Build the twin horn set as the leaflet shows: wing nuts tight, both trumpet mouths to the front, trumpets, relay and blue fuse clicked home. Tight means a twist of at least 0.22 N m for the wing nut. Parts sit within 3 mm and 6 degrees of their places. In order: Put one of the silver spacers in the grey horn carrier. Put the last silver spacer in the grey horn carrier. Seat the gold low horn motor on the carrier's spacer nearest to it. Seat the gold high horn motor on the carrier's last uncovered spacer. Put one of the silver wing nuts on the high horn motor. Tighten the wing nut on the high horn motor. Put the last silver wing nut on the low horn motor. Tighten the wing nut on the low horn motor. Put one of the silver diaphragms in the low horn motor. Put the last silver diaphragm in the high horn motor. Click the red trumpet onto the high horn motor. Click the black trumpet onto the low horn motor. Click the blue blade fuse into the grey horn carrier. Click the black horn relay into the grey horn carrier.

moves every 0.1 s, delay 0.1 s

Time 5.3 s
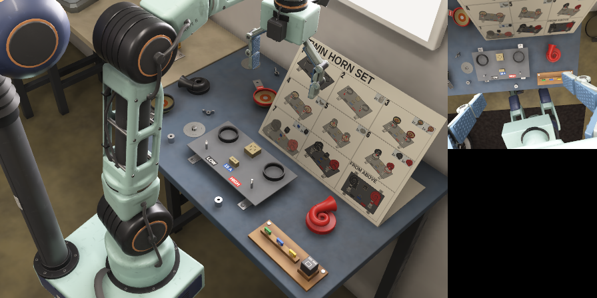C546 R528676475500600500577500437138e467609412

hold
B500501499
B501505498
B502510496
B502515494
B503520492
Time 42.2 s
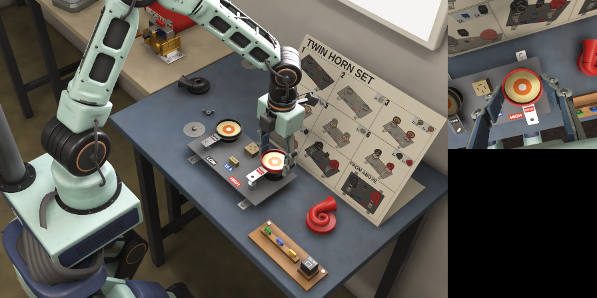C546 R530743481499600500564500424071e459621481

R499505500
R500505500
R501504500
R500504500
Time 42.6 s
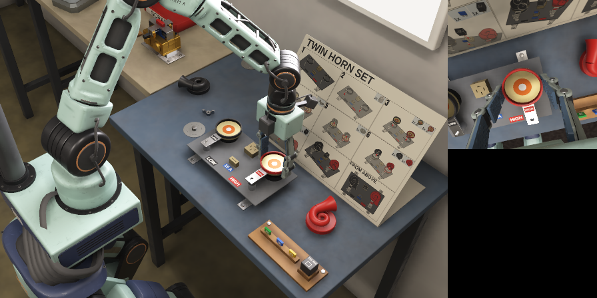C546 R530745481499600500564500424071e460622482

R500504500
R500504500
R500504500
R500505500
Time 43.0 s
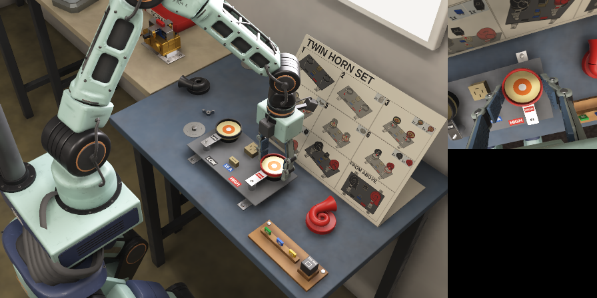C546 R530747481499600500565500424071e461623482

R500504500
R500499500
hold
hold
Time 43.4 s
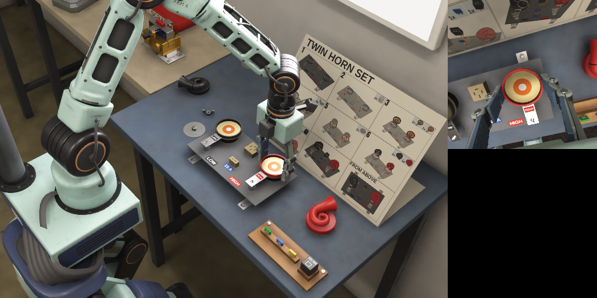C546 R530747482499600500564500424071e461623482

hold
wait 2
R500500500500500500519
hold
hold
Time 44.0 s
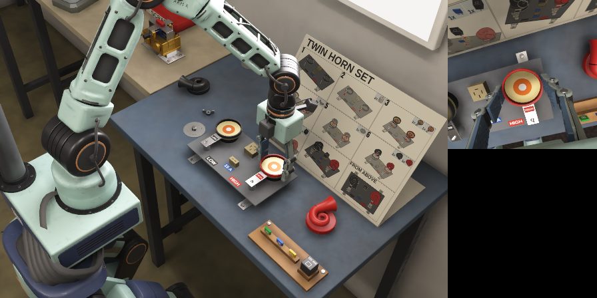C546 R530747481499600500564500424078e461623482

hold
hold
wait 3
R499486501500500500460
R498472504500499500460
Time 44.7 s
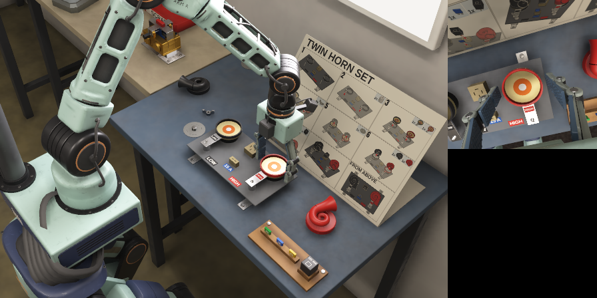C546 R529747481499600500564500424090e460622482

R492468515501496499460
R485475527502494499460
R479484536502491498471
R478492540503488497500
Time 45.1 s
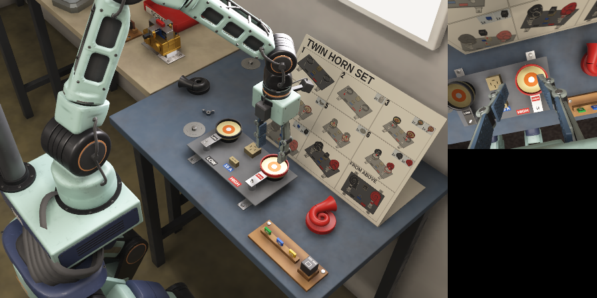C546 R525735490501600502569500428046e450616478

R479497541503487497500
R480499541504487498500
R483500543504487498500
R487500545504487498500
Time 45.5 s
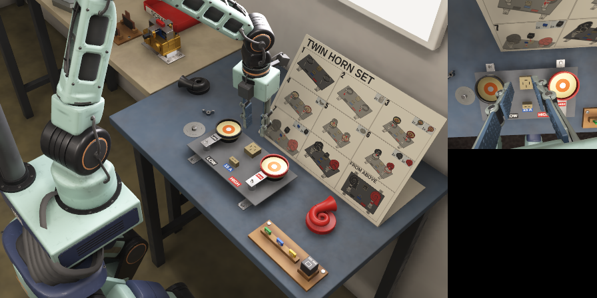C546 R516734507504600507582500443038e444615477

R492500545504487498500
R496500546505487498500
R500500547505487498500
R502500547505487499500e507509518
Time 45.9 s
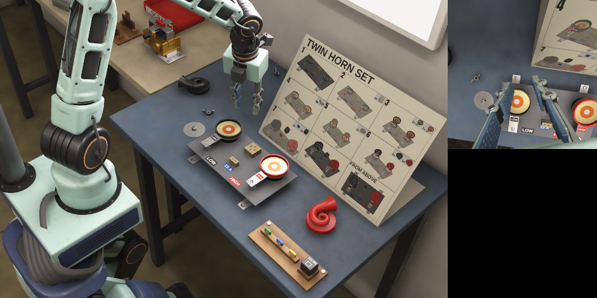C546 R513734527506599514592500460038e445617482

R505500545505488499500
R508499546505487499500
R510499545505487499500
R511500545506487499500
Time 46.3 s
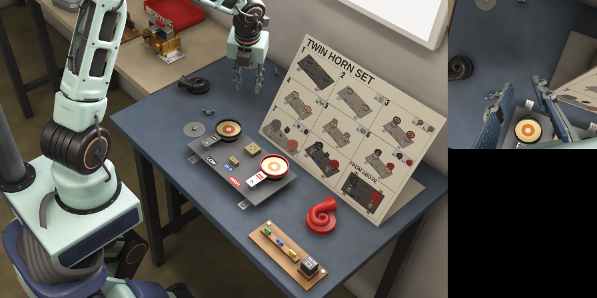C546 R516733547503598521598501479038e451622491

R512501544506487499500
R514502544506487499500
R516505542505488500500
R517507541505489500500
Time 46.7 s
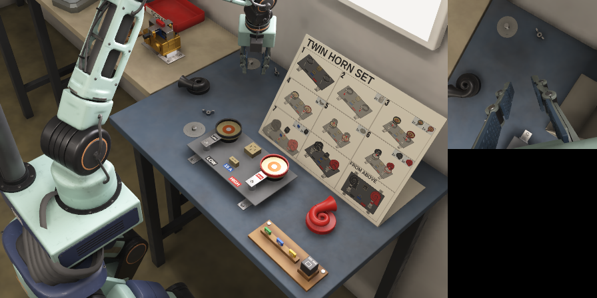C546 R521734567499596528600501498038e460631498

R520511540505491500500
R521515537504493500500
R525522529
R526527521
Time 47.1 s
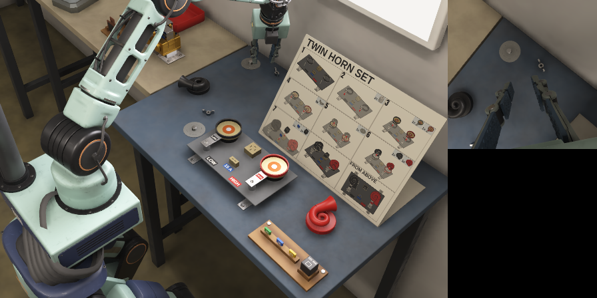C546 R530740583494594533599502511038e472647507

R522526511
R516521505
R509511501
hold
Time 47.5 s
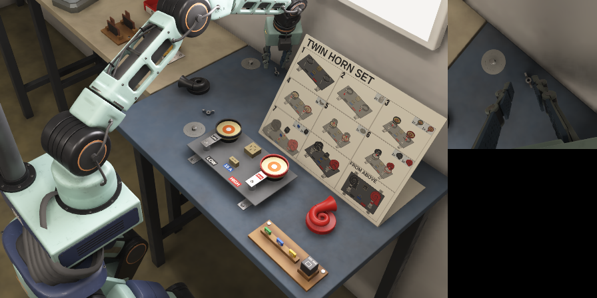C546 R538750587494594533599502511038e478658510

hold
hold
R503508503500501499500
R505516506500502499500e501514509
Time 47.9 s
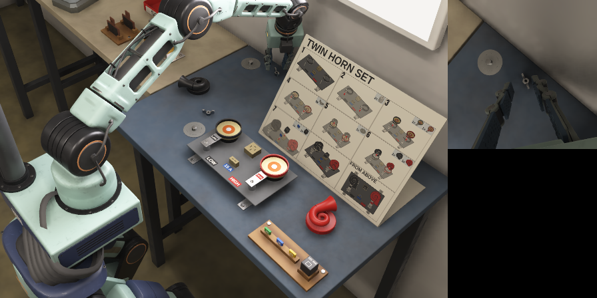C546 R538750588495594534599502510038e478659510

R504520505500502500500
R501517503
R501509500
R500504499
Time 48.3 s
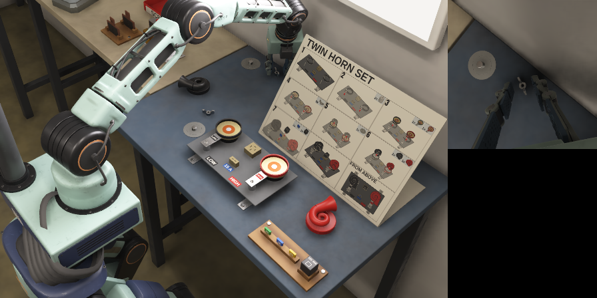C546 R540758589496594534600501508038e479663512

hold
R500502499499500500462
hold
hold
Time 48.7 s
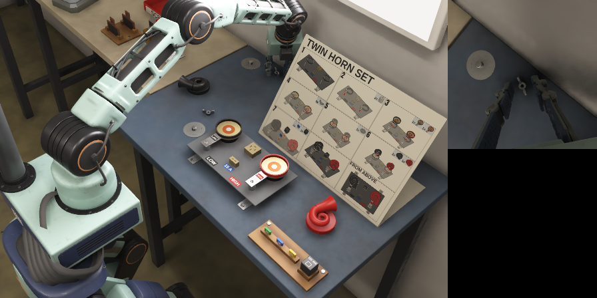C546 R540758589497594533600501508032e478663512

R499501500
hold
hold
hold
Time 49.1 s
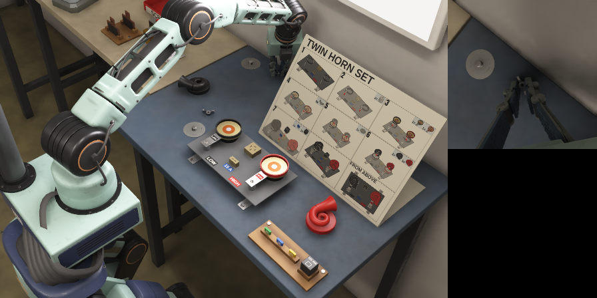C546 R540758589496594533600501508012e478663512

hold
hold
hold
R496488499
R489475497
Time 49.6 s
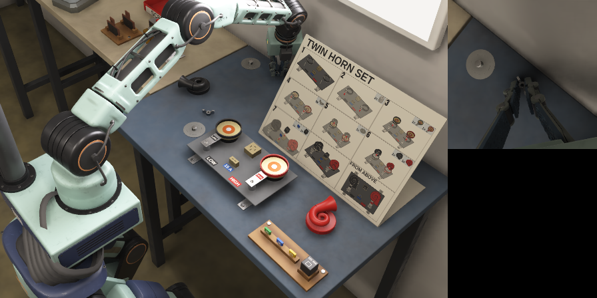C546 R539758589496594533600501508012e478662512

R478463494
R470460488500499500500
R468462474500495501500
R472471460500489501500
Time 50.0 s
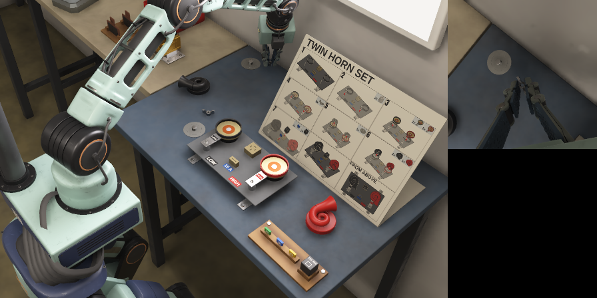C546 R529742585497594534600500509012e468643505

R480483448499484501500
R487492441499481501500
R492498439499479501500e502482470
R494500438499478501500e503486473
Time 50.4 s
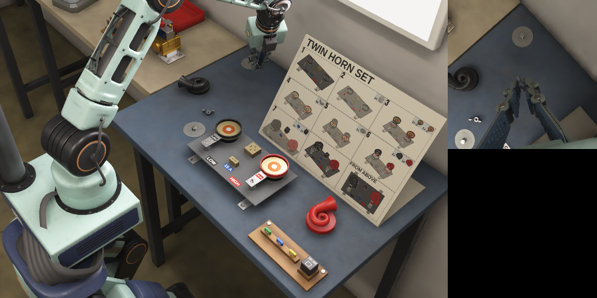C546 R521735562488594533595500533012e466630491

R496501437499479501500e504489474
R497501437499479501500e505490475
R497501437499479501500e505492476
R498501437500478500500e504493478
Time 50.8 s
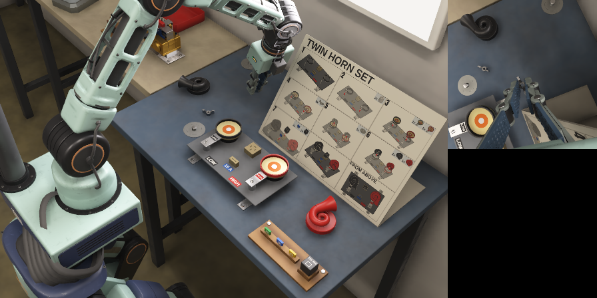C546 R519735536479594527580501560012e467625479

R498501436500478500500e503495479
R498501437499479501500
R499501437499479501500
R500500438499479500500
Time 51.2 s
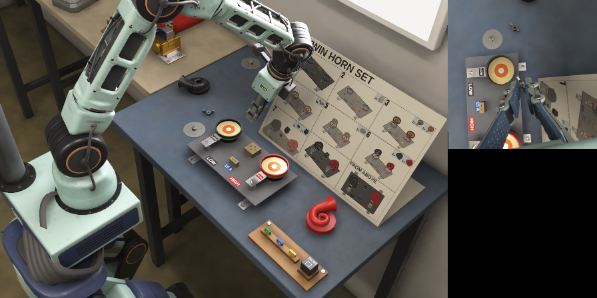C546 R518735509471594520557500582012e468623470

R499501437499479500500
R498503439499480500500
R499505443499484500500
R499506450500489500500
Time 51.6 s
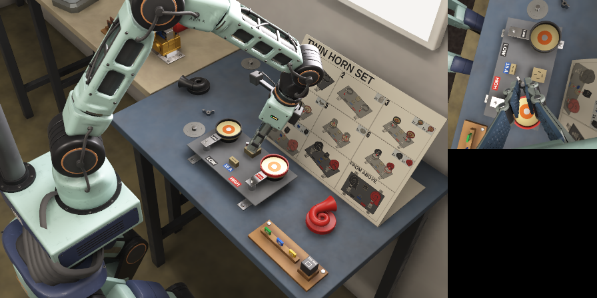C546 R517736482466594511530500595012e469621462

R499508465
R500510479499498500500
R500507490
hold
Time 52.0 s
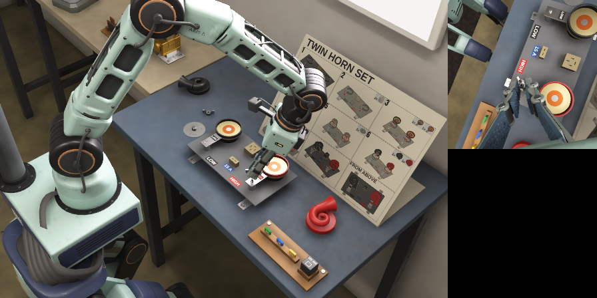C546 R517740469465593508523500597012e470622459

R500500500
hold
hold
R500502501
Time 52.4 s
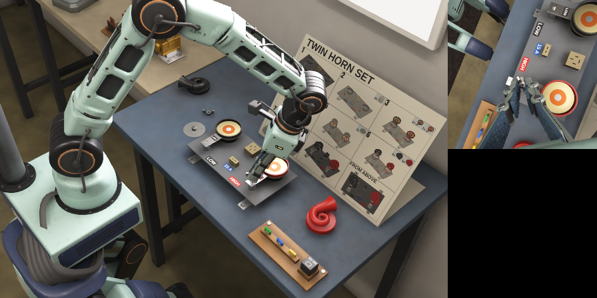C546 R517740468466594508523500597012e470622459

R501503501
R501504501
R500505500
R500506500
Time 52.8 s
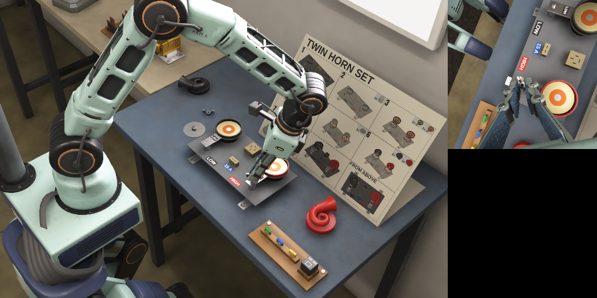C546 R517741469465594508523501597012e471623460

R500505500
R500505500
R500500500
hold
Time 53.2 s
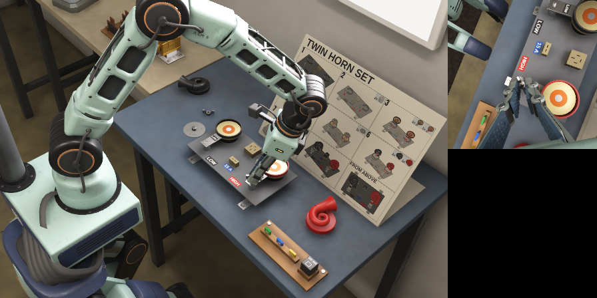C546 R517742469465593508523500597012e472623459

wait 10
R499501500
R500503500
R500505500
R500500500
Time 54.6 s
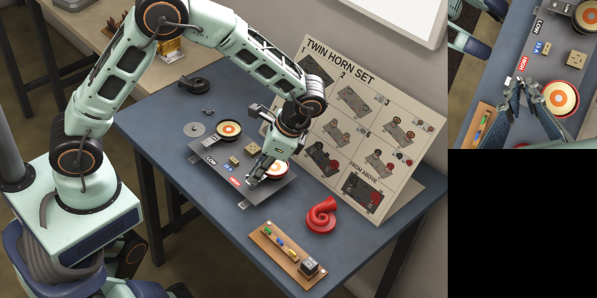C546 R517742469465594508523500597012e472623459

hold
hold
hold
hold
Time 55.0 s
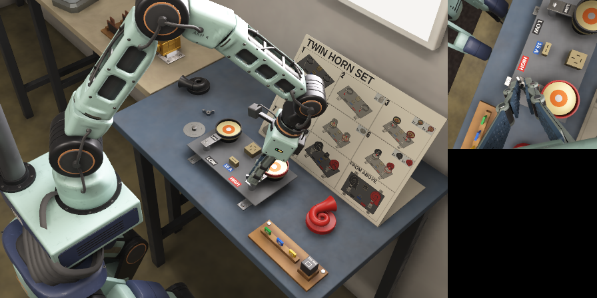C546 R517742469466594508523500597012e471623459

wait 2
R499500499
hold
R500500499
R501500500
hold
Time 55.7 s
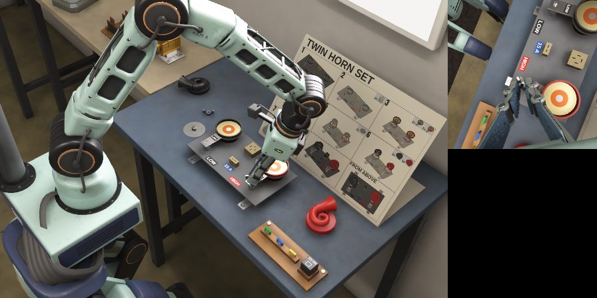C546 R517742468466594508523500597012e471623459

R501500501
R500500501
hold
R499500501
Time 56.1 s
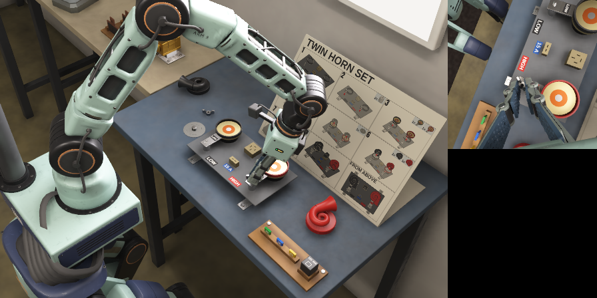C546 R517742469466594508523500597012e471623459

R499500500
hold
R499501499
R500502499
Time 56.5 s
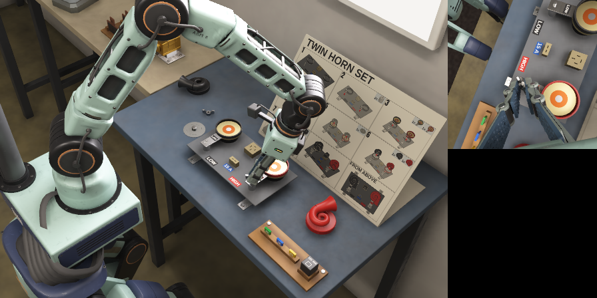C546 R517742469466594508523500597012e471623459

R500503500
R501505500
R500500500500500500500
hold
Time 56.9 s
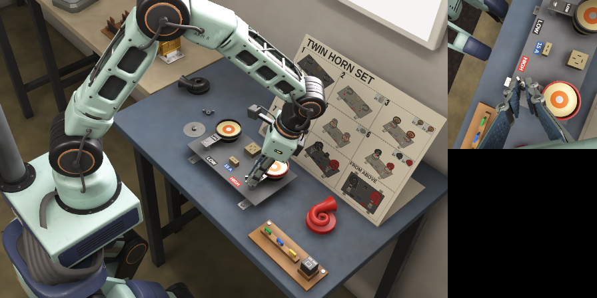C546 R517743469465593508523500597012e472623459

hold
hold
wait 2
R500499499500500500528
hold
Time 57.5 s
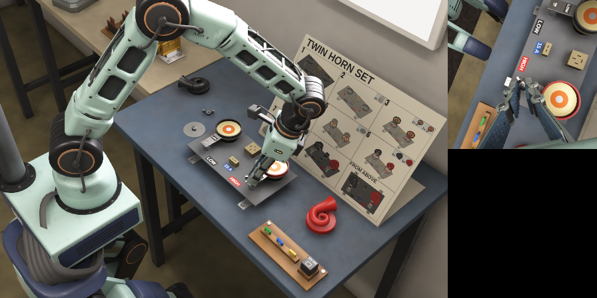C546 R517743469466594508523500597012e472623459

hold
hold
hold
hold
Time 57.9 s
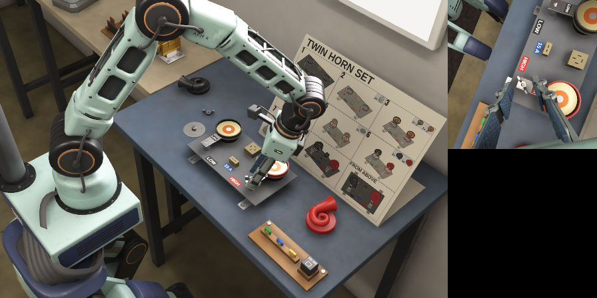C546 R517743469465594508523500597040e472623459

hold
R499499501499500495500
R498498501497500489500
R497497501496500485500
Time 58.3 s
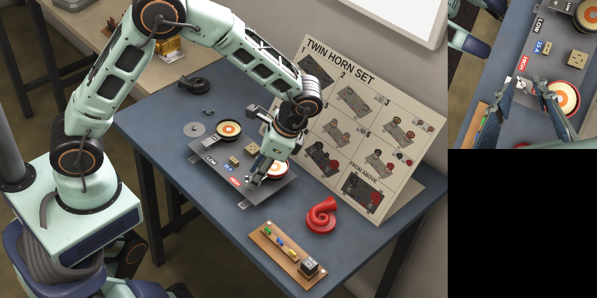C546 R516742469473596506523500597040e467620459

R497497501496500484500
R497497501497500485500
R497497501497500485500
R498498500498500490500
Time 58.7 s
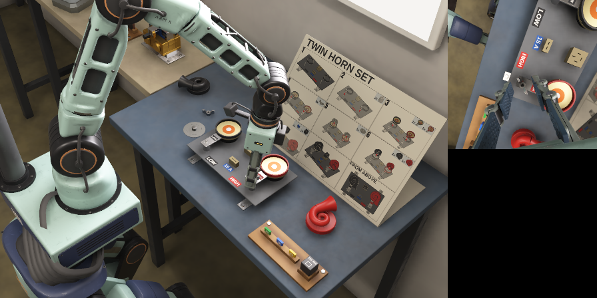C546 R515741469496600501523500597040e453613459

hold
hold
R500500500500500500460
R500500500
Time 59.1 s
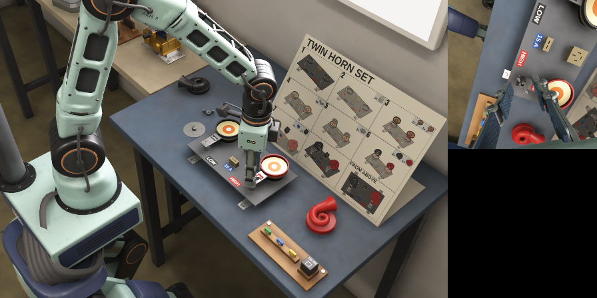C546 R515741469499600501523500597039e450613459

hold
hold
hold
hold
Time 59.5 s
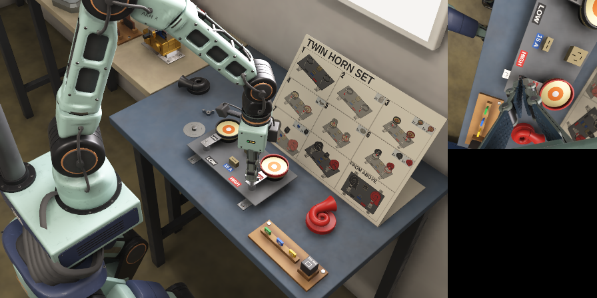C546 R515741469499600501523500597004e450613459

hold
hold
hold
hold
R500500500499525501500
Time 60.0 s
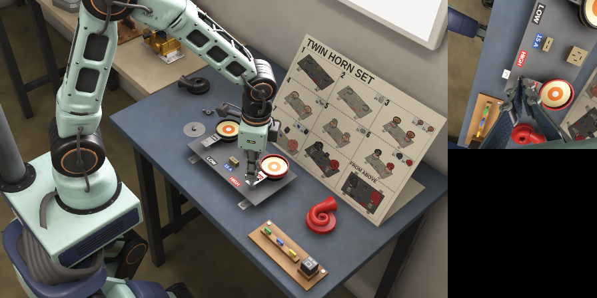C546 R515741469499600501523500597003e450613459

R500500500499550501500
R500500500500559500500
R499500500500560500500
R499500500500560501500
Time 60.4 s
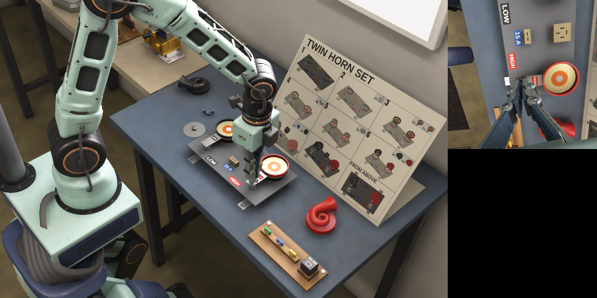C546 R515741469499600500580500560003e450613461

R499500499500561501500
R499500499499560500500
R499500499499560501500
R499500499500560501500e499502511
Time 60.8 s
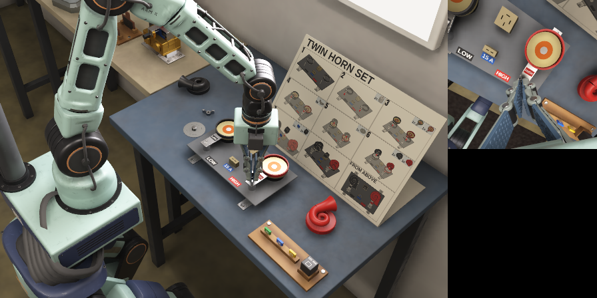C546 R515741469500600500597500475003e450613464

R499500499500560501500
R499500500499560500500
R499501500499560501500
R498501500500560501500
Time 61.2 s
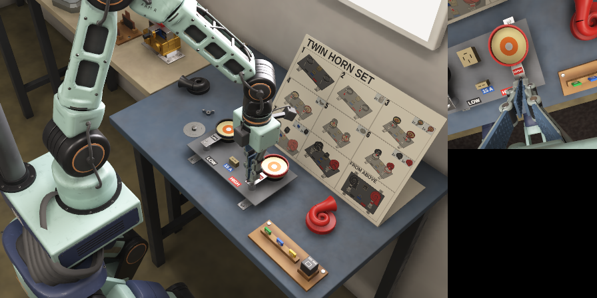C546 R515741469500600500541500409003e449614468

R498501500500561501500
R498501500500560501500
R498501500500560501500e499503516
R498501500500560501500
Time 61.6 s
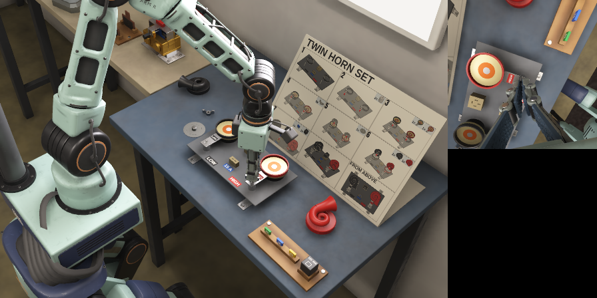C546 R515741469500600500454500411003e448614473

R498501501499560501500
R498501501500560501500
R499501501500561501500
R499501501500560501500
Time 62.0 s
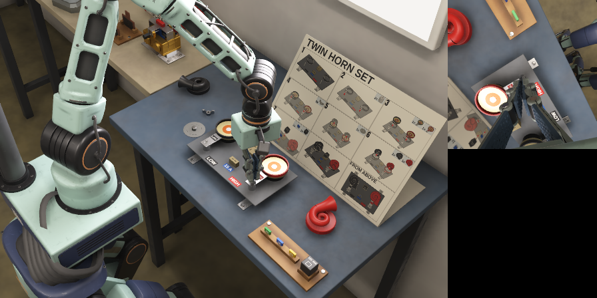C546 R515741469500600500402499481003e448617480

R499501501500559501500e499510526
R499501501500560500500
R499501501499561500500
R499501501499559501500
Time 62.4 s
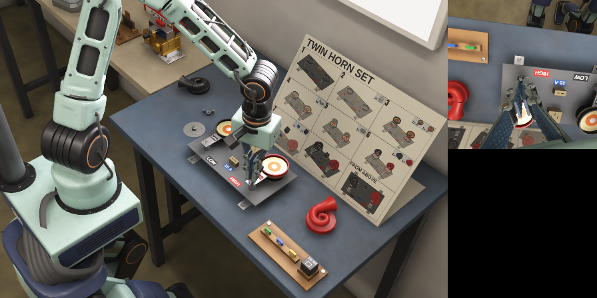C546 R515741469499600500424499565003e447621492

R499501501500560501500
R499501501500560501500
R499501501499552501539
R499501501499511501500
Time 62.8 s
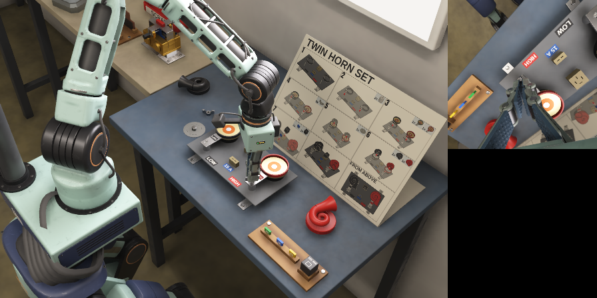C546 R515741469499600501502499600003e447629503

R499501501500465501500
R501500499500444500500
R501500499500440499500
R500500500500440500500
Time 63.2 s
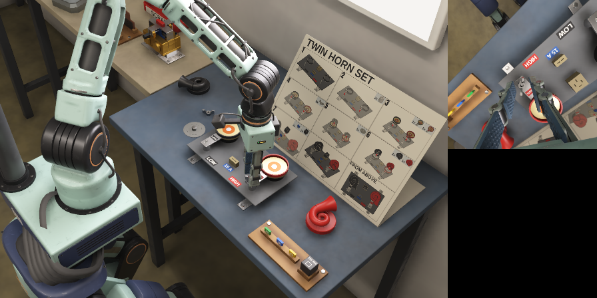C546 R515742469499600500456500590044e447623494

R500499499500439500500
R501499500501440500500
R500500500501440500500
R500500500501440500500
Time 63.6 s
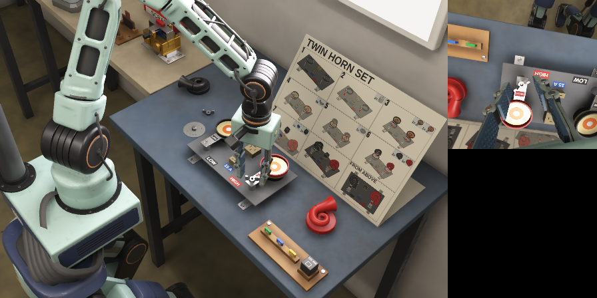C546 R515742469499600500402499520045e448617482

R499500500500441500500
R500500500500441499500
R500500500501441500500
R500500499501441500500e502498488
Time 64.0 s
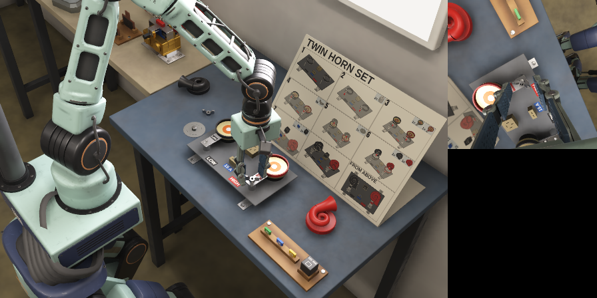C546 R515742469499600500423499437045e449615474

R500500500500440500500
R500500501500439500500
R501499500500440500500
R500500499500440500500
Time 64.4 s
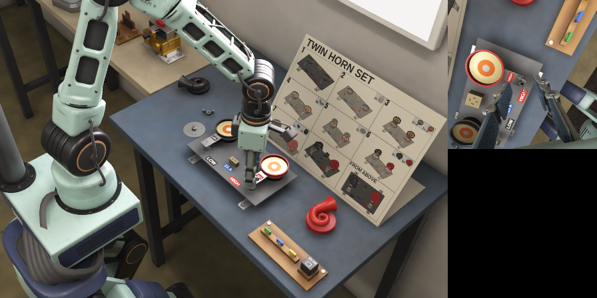C546 R515742469499600500502500400045e449614469

R499500500501441500500
R500500500501440500500
R501500500500441500500
R500500500500440500500
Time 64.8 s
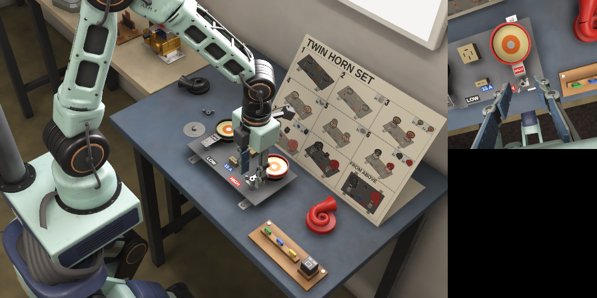C546 R515742469499600500579501439045e450613465

R500500500500440500500
R500500499500440500500
R500500500501440500500
R500500500501440500500
